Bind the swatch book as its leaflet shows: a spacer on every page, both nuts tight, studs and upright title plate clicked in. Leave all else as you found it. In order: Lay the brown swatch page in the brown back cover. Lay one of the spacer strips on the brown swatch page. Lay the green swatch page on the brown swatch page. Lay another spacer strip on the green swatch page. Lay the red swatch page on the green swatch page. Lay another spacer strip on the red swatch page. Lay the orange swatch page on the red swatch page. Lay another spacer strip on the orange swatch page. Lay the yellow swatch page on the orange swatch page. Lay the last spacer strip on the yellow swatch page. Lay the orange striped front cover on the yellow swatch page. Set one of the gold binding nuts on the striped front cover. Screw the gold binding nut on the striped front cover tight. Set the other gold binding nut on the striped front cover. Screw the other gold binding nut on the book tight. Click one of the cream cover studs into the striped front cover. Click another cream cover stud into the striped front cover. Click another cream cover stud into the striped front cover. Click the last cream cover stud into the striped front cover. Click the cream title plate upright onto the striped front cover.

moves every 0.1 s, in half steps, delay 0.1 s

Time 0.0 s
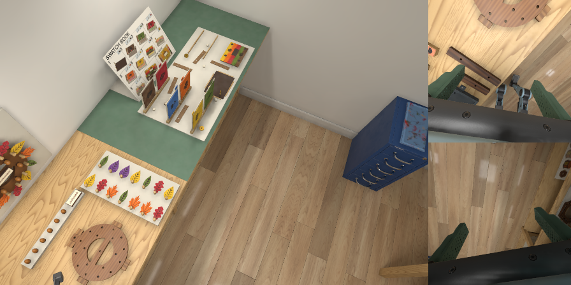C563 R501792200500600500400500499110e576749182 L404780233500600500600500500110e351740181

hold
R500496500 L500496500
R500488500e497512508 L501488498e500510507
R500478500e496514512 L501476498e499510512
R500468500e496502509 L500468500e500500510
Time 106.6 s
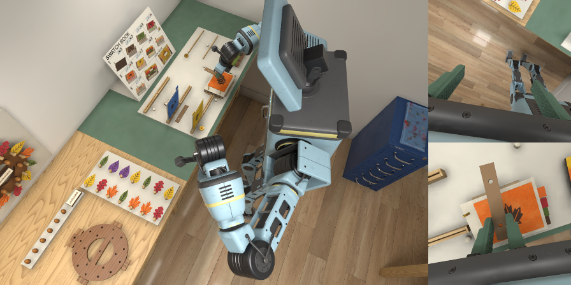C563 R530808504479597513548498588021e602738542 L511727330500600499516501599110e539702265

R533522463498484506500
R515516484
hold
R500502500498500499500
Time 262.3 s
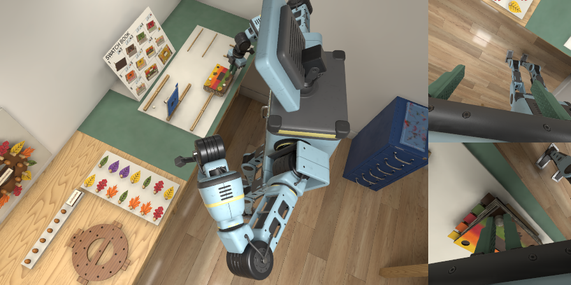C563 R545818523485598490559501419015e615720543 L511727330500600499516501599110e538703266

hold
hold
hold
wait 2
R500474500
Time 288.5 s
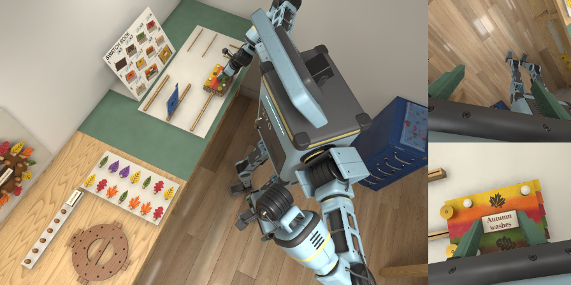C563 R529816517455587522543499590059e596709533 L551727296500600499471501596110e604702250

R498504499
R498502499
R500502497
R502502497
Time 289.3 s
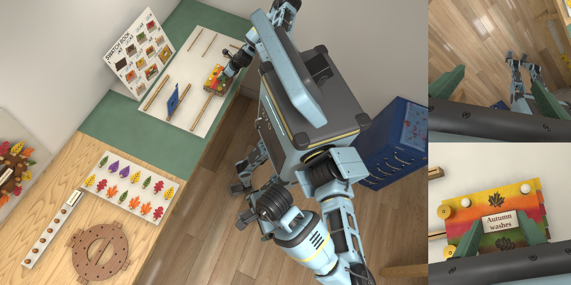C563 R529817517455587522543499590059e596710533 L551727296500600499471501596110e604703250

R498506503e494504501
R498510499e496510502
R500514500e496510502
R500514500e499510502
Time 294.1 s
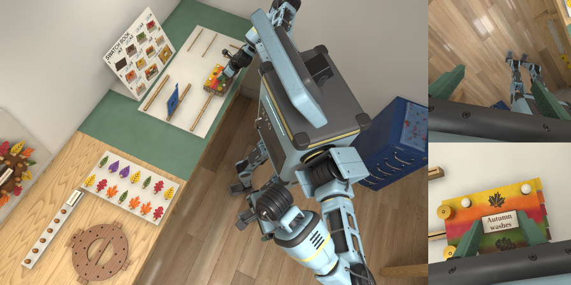C563 R529817517455587522543499590059e596711533 L551727296500600499471501596110e604703250

R500516500
R500516500
hold
hold
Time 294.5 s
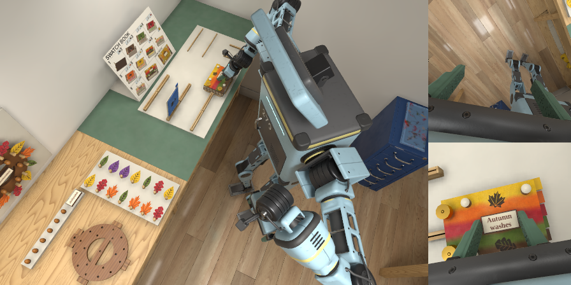C563 R529818517454586523543499590059e596711533 L551727295500600500471501596110e604703250

R500506500
R500500500
R500498500
hold
hold
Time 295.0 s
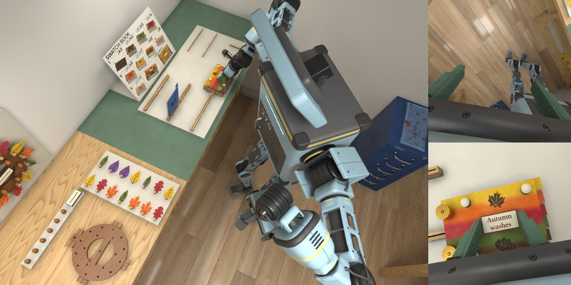C563 R529818517455587522543499590059e595711533 L551727296500600499471501596110e604703250

hold
R500500500
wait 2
R500500500500500500510
hold
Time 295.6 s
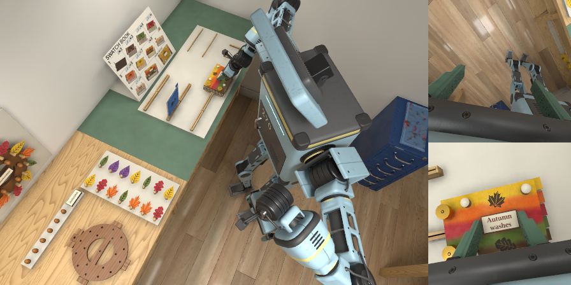C563 R529818517455587522543499590059e595711533 L551727296500600499471501596110e604703250

hold
hold
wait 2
R500468500500500500511
R500434500e524444485
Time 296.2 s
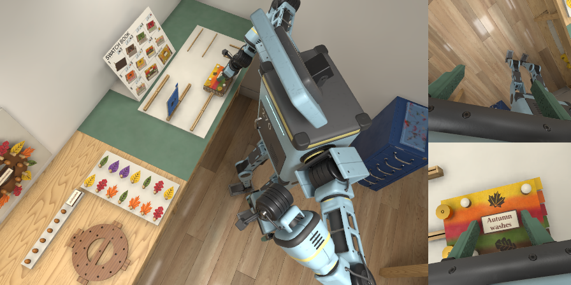C563 R529817517455587522543499590069e595711533 L551727296500600499471501596110e604703250

R501406498e531416476
R500398500e527406468
R499430502
R497474500
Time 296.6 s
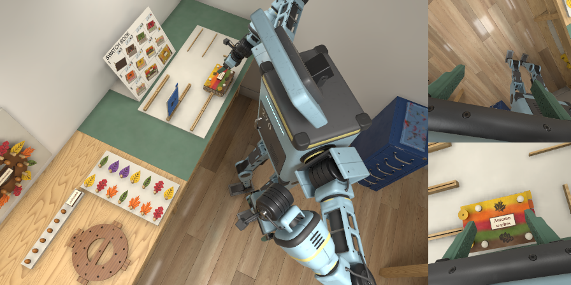C563 R529798517455587522543499590080e600694528 L551727296500600499471501596110e604702250

hold
hold
hold
hold
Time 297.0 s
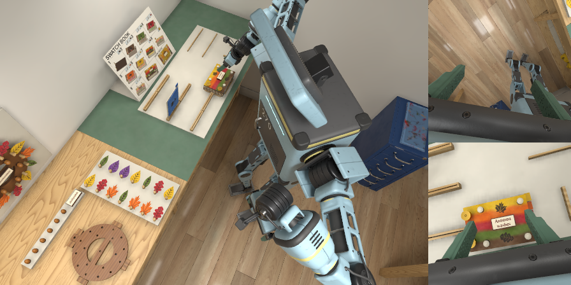C563 R529796517455587522543499590080e601691527 L551727296500600499471501596110e604703250

hold
hold
hold
hold
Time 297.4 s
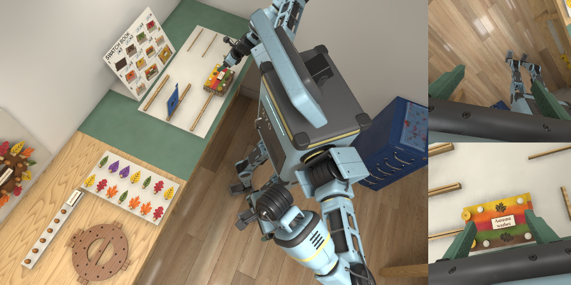C563 R529796517455587522543499590080e601691527 L551727296500600499471501596110e604703250

hold
hold
hold
hold
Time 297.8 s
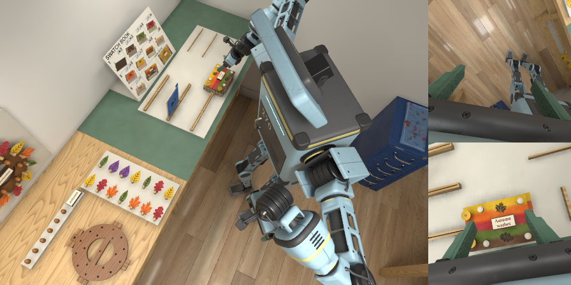C563 R529796517455587522543499590080e601691527 L551727296500600499471501596110e604703250

done
